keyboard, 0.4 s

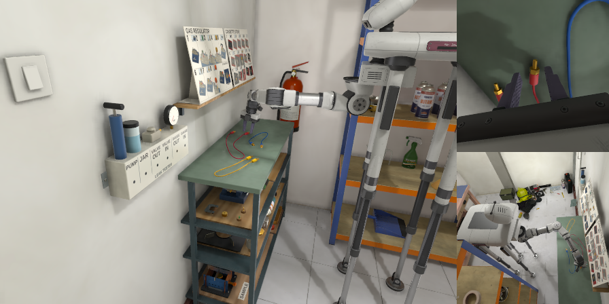R 127 565 1737, -12 99 9, 84 15 -52, 39. Base. Camera 1392, 0 38 93, 100 -1 0

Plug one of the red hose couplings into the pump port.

> a5 f2 s5 i12 q2 l10
